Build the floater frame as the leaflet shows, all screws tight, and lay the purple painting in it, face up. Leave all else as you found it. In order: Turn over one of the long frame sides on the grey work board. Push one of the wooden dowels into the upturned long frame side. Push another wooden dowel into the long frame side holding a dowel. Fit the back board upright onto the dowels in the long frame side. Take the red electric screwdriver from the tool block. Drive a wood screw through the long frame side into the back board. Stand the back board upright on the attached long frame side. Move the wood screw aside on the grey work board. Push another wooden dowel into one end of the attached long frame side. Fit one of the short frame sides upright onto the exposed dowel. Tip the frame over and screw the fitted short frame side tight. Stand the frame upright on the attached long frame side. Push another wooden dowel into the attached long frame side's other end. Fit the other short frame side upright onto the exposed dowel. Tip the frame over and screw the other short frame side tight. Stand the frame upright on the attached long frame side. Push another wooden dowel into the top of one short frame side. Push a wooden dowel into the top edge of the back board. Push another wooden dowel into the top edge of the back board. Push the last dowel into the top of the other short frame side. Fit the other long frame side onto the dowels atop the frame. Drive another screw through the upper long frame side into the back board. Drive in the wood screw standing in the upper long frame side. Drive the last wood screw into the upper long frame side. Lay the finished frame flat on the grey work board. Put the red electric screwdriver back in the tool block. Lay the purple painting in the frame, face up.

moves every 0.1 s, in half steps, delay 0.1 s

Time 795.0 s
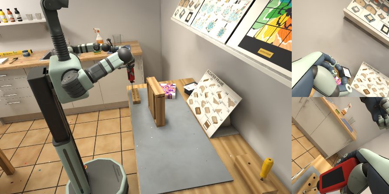C531 R457647587496599515488485598025t483518596i519550603m506561605r488561602e464577490 L457607613563514424423493436011t514477590i514444592m505464562r492466555e338599617

hold
hold
R500508496
hold
hold
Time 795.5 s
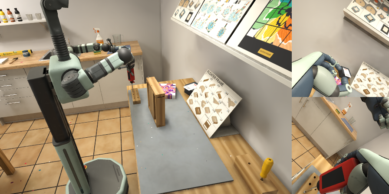C531 R457647587496599515488485598025t483518596i519550603m506561605r488561602e464577490 L457607613563514424423493436011t514477590i514444592m505464562r492466555e337599617

hold
hold
R497504495
R497498495
R497486495
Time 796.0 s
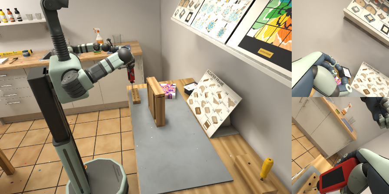C531 R457647587496599515488485598025t483518596i519550603m506561605r488561602e464577490 L457607613563514424423493436011t514477590i514444592m505464562r492466555e338599617

R498472496
R498456496
R497450495
R497458495
R498468496
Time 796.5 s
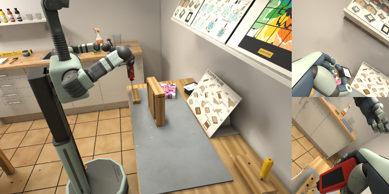C531 R457641587495599514488485598025t483518596i519550603m506561605r488561602e463572488 L457607613563514424423493436011t514477590i514444592m505464562r492466555e337599617

R499482498
hold
R498496496
hold
hold
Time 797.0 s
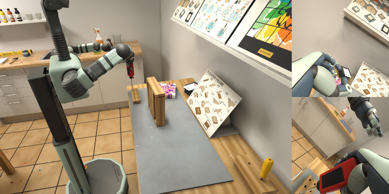C531 R457637587495599514488485598025t483518596i519550603m506561605r488561602e462570488 L457607613563514423423493436011t514477590i514444592m505464562r492466555e337599617

hold
Lt501500501i500499501m500500501
Lt501505507i499492508m499499510r500501504
Lt500517513i500480513m498489528r499499521
Lt500527512i502473511m498463540r498477543
Lt499526506i503476504m499451532r498454543
Lt498518501i504488500m500462515r499445525
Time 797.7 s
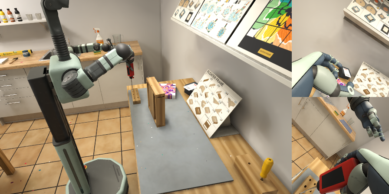C531 R457637587495599514488485598025t483518596i519550603m506561605r488561602e462570488 L457607613563514424423493436040t515492603i514425605m504454590r491466577e337599617

Lt498509499i502494499m500478502r500466506
Lm500490499r500482498
Lm500494500
hold
R502488487 L504504486500502500500t500495501i500503501m500501500r500503500
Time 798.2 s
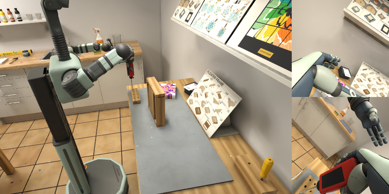C531 R457637587495599514488485598025t483518596i519550603m506561605r488561602e462570488 L457607613563514424423493436081t512510603i517411604m503411605r490412603e337599617

R510474467500498500500 L515520469500506500500t500490502i500506502m500503500r500504500
R518458445500496500500 L528538451499510498500t500497501i500503501m500501500r500501500
R525444428500494500500 L538552436501514497500i500502500m500503500r500501500
R528436417502494499500e520468423 L544560426500516496500
R527436415501494502500t526546483e517472418 L543562424498516496500
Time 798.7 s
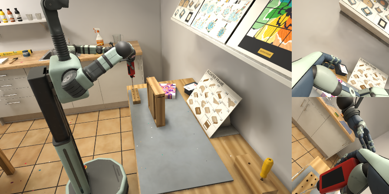C531 R460630577495599514486485598025t483518596i519550603m506561605r488561602e465564478 L462615604557514419419494441079t512505605i517415605m503413605r490413602e344597619

R526438418500494500500 L542564427498514496500
R527436420500492500500 L543562429501514497500
R526436418500492500500 L542562427499516498500
R526436418498492501500 L542562427498516496500
R525438416498494501500 L544562426498516496500
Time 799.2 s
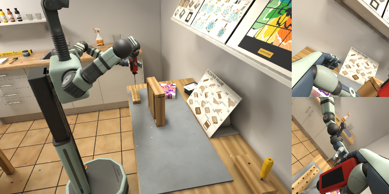C531 R467614556494599515480484597025t483518597i519550603m506561605r488561602e467557456 L474631585545512412411496454079t512506604i517415605m503415605r490414602e367595622

R527438415500494500500 L544562426501516497500e593542482
R528436417500494500500 L544562426501516497500
R528434417500492500500 L544562426498514496500
R526436418500492500500 L542560427498514496500
R526438418500494500500 L544562426499516498500
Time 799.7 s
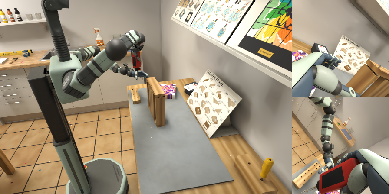C531 R475598535493599514474484595025t483518597i519550603m506561605r488561602e462552438 L485648566532510406405498467079t512506604i517415605m503415605r490414602e391606616

R526438418498494501500 L541556433501514497500
R526436418498494501500 L533546443501512497500
R534440425499492498500 L519532463
R550448441499492498500 L507512483499502498500
R561462462500494500500
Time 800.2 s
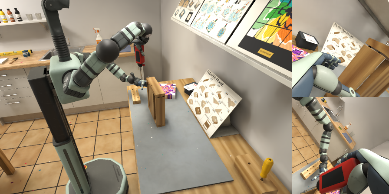C531 R483583514492599514469484594025t483518597i519550603m506561605r488561602e456548426 L495662550521509403402500479079t512506604i517415605m503415605r490414602e406619605

R562482489500494500500 L497498504500500500500
R549496503
hold
R503496501499500498500 L497498499
hold
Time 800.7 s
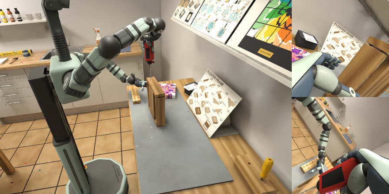C531 R496579510491599513465484592025t483518597i519550603m506561605r488561602e457547433 L495662550521508403402500479079t512506604i517415605m503415605r490414602e407619604

R494496497
hold
hold
L501500502
hold
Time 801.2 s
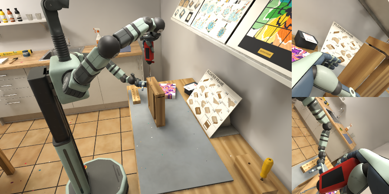C531 R496578510491599513465485592025t483518597i519550603m506561605r488561602e457547433 L495662550521509403402500479079t512506604i517415605m503415605r490414602e407619604

hold
hold
L502496495
L508496489
L514496479500498500500
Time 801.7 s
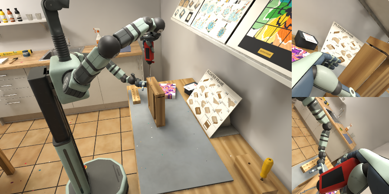C531 R496578510491599513465485592025t483518597i519550603m506561605r488561602e457547433 L496662550521509403402500479079t512506604i517415605m503415605r490414602e407620604

L515498474
L511498467
L508500464t500498500i500503500m500502500r500501500
L505500468t500495500i500506500m500505500r500504500
L503500476i500506500m500505500r500504500
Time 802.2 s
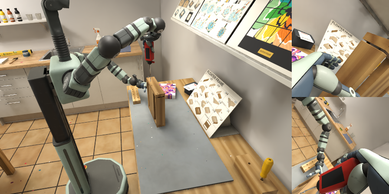C531 R496579510491599513465485592025t483518597i519550603m506561605r488561602e457547433 L499662543522508403402500478078t512506605i517416605m503415605r490415602e411620600

L500500487t500496500i500506500m500505500r500504500
Lt500496500i500506500m500505500r500504500
Lt500495500i500506500m500505500r500504500
Li500506500m500505500r500504500
Lt500496500i500506500m500505500r500505500
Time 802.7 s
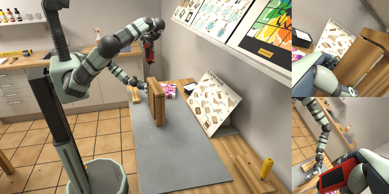C531 R496579510491599513465485592025t483518597i519550603m506561605r488561602e457547433 L500662539522509403402500478062t512499605i517426605m504423605r490421602e412621599

Lt500496500i500501500m500505500r500505500
Lt500496500m500505500r500505500
Lt501500500i500501500m499500500r500505500
Lt501486500i500510500m500504500r500507500
Lt502470496i500519499m500508499r500504500
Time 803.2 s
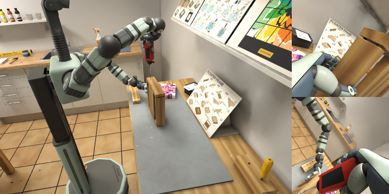C531 R496579510491599513465485592025t483518597i519550603m506561605r488561602e457547433 L500662540522509403402500478056t513496604i517427605m503428605r490427602e412621599

Lt503459490i500524496m501513498r500505499
Rt524546482i498478487m499484493r503492499 Lr500505499
Lt503459489i499525495m500513497r500506499
Lt503460489
hold
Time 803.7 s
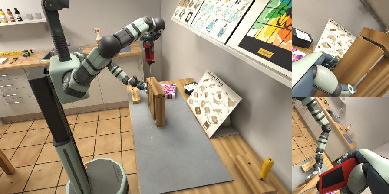C531 R496579510491599513465485592025t483518596i519550603m507561605r489561602e457547433 L500663540522509403402500478052t513493605i518429605m504429605r490428602e412621599

L495496498r500506500
hold
hold
hold
R509496500
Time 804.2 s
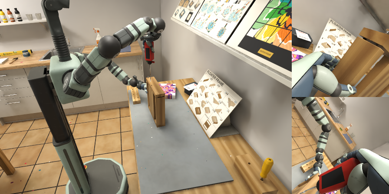C531 R496579510491599513465485592024t483518596i519550603m507560604r489561602e457547433 L500662539522509403402500478052t512493605i517429605m503429605r489429602e412621599

R519494501
R514496501t526545483m498485495r502491498 L497498499
hold
hold
hold
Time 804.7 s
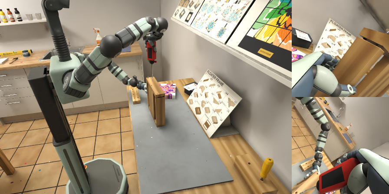C531 R499578510491599513465485592025t483518597i519550603m507561605r489561602e458547436 L500662539522508403402500478052t512494605i517430605m503429605r489429602e412621599

hold
hold
R494498501
hold
R496496500
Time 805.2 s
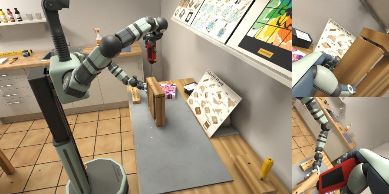C531 R499578510491599513465485592025t483518597i519550603m507561605r489561602e458547436 L500662539522509403402500478052t512494605i517430605m503429605r489429602e412621599

hold
hold
Lt502460489m501512498
R495502498
R490506499
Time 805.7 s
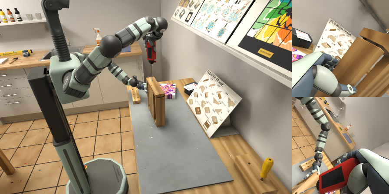C531 R499578510491599513465485592025t483518597i519550603m507561605r489561602e458547436 L500662539522509403402500478052t512494605i517430605m503429605r489429602e412621599

R490510499
R488510499501500497500
R488512499
R490510499501500497500
R492510498
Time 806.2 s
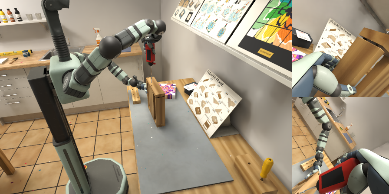C531 R497582510492599513464485592025t483518597i519550603m507561605r489561602e458548433 L500662539522509403402500478052t512494605i517430605m504429605r489429602e412621599

R495508498
R495506498
R496504500
hold
hold
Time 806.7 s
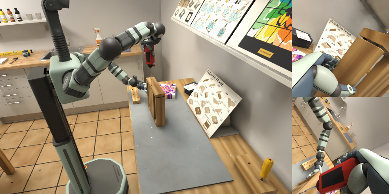C531 R496584510492599513464485592025t483518597i519550603m507561605r489561602e458549432 L500662539522509403402500478052t512494605i517430605m504429605r489429602e412621599

hold
R496498497
R496500497502500499500
R497504499
R497506499
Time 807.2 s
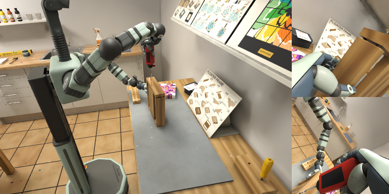C531 R496585510493599514464484592025t483518597i519550603m507561605r489561602e458549431 L500662539522509403402500478052t512494605i517430605m504429605r489429602e412621599

R497508499
R496508497
R496508497
R497508499t526546482i498478488m498485494
R496508500
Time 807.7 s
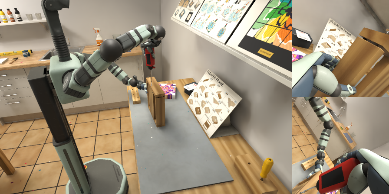C531 R497588510493599514464484592025t483518597i519550603m507561605r489561602e459550430 L500662539522509403402500478052t512494605i517430605m504429605r489429602e412621599

R496508500
R496508500
R497508499
R497508499
R496508497
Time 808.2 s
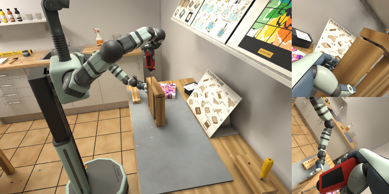C531 R497591510493599514464484592025t483518597i518551603m507561605r489561602e460551430 L500662539522509403402500478052t512494605i517430605m504429605r489429602e412621599

R495508498
R496508500e511510503
R497496499e504502507
Re499498507
hold
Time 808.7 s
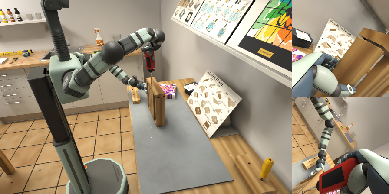C531 R496592510493599514464484592025t483518597i518551603m507561605r489561602e460552430 L500662539522509403402500478052t512493605i517430605m504429605r489429602e412621599

hold
hold
hold
R496498500
R496502500
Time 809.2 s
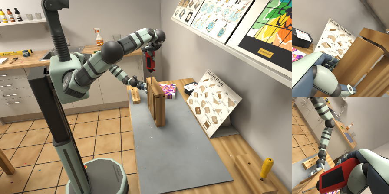C531 R497592510492599514464484592025t483518597i518551603m507561605r489561602e460551430 L500662539522509403402500478052t512494605i517430605m504429605r489429602e412621599

R496508500
R497512499
R497518499
R499524498
R499528498498500501500
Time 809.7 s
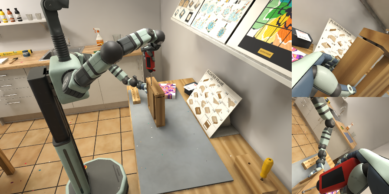C531 R496592510494599515464484592025t483518597i518550603m507560604r489561602e460552429 L500662539522509403402500478052t512493605i517430605m503429605r489429602e412621599

R499532498t533548479i499480490m497484494r501491498
hold
R502534499
R502534499
R502534499
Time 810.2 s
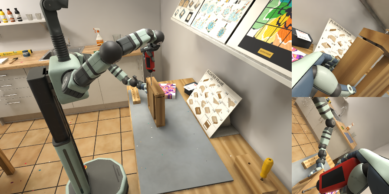C531 R496593510495599515463484592026t483518597i518551603m505561605r488560602e460552429 L500662539522509403403500478052t512493605i516429605m503429605r489428602e412621599

R501534497
R501534497
R501534497
R502534499
hold
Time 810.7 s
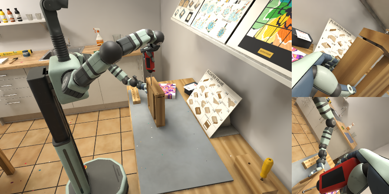C531 R496593510495599515463484591025t483518597i518551603m505561605r488560602e460552429 L500662539522509403403500478052t512493605i516429605m503429605r489428602e412621599

R504534498
hold
R501534497
R501534497
R502534499
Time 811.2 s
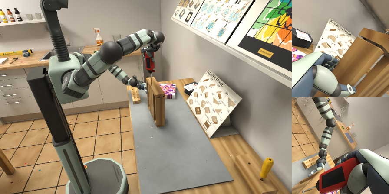C531 R496594510495599515463484591025t483518597i518551603m505561605r488560602e460552429 L500662539522509403403500478052t512493605i516429605m503429605r489428602e412621599

R504534498
hold
R501534497
R501534497
hold
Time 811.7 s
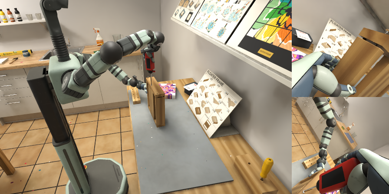C531 R496594510495599515462484591025t483518597i518551603m505561605r488560602e460552429 L500662539522509403403500478052t512493605i516429605m503429605r489428602e412621599

hold
hold
hold
hold
R502532499
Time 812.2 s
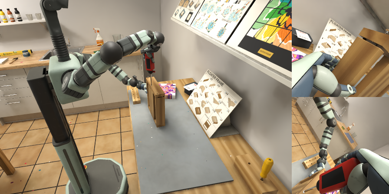C531 R496595510495599515462484591025t483518597i518551603m505561605r488560602e460552429 L500662539522509403403500478052t512493605i516429605m503429605r489428602e412621599

R502534499
hold
R503534496
R503534496
hold
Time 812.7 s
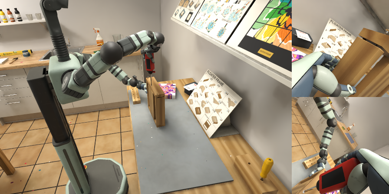C531 R496595510495599515462484591025t483518596i518550603m505561605r488560602e460552429 L500662539522509403403500478052t512493605i516429605m503429605r489428602e412621599

R504536498 Lt504460489i501525495m499513498r501506500
hold
hold
hold
hold
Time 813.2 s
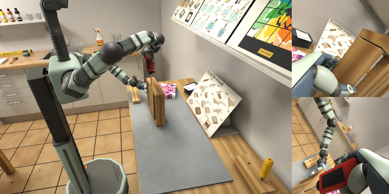C531 R496596510495599515461484591025t483518596i518550603m505561604r488560602e461552429 L500662539522509403403500478052t512493605i518429605m502428605r490428603e412621599

hold
R503534496
hold
R503536496
hold
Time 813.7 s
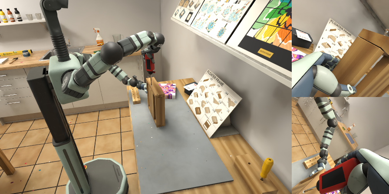C531 R496596510495599515461484591025t483518596i518550603m505561604r488560602e461552429 L500662539522509403403500478052t512493605i518429605m502428605r490428603e412621599

hold
hold
R504536498
hold
hold
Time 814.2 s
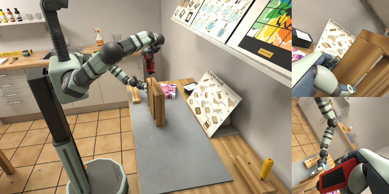C531 R496596510495599515461484591025t483518596i518550603m505561604r488560602e461553429 L500662539522509403403500478052t512493605i518429605m502428605r490428603e412621599

R503536496
hold
hold
hold
hold
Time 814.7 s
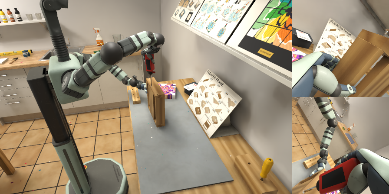C531 R495596510495599515461484591025t482518596i518550603m505561604r488560602e461553429 L500662539522509403403500478052t512493605i518429605m502428605r490428603e412621599

hold
R503536496
hold
hold
hold
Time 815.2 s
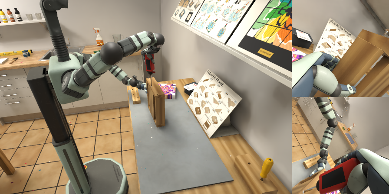C531 R495596510495599515461484591025t482518596i518550603m505561604r488560602e461553429 L500662539522509403403500478052t512493605i518429605m502428605r490428603e412621599

R504538498
hold
R503536496 Li499525495m502513497
hold
hold
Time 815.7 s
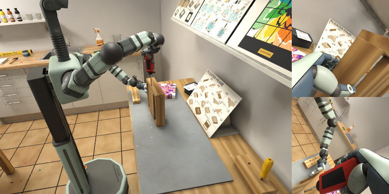C531 R495596510495599515461484591025t482518596i518550603m505561604r488560602e461553429 L500662539522509403403500478052t512493605i517429605m503428605r490428603e412621599

hold
R503532496
R503526496
R504520498
R504512498
R501496497
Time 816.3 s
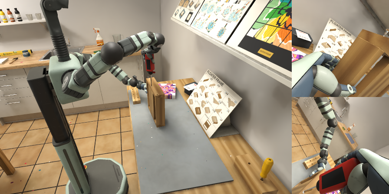C531 R496596510494599515461484591025t482518596i518550603m505561604r488560602e461553429 L500662539522509403402500478052t512493605i517429605m504429605r490428603e412621599

R500480496
R498468496
R495464498
R493478499
hold
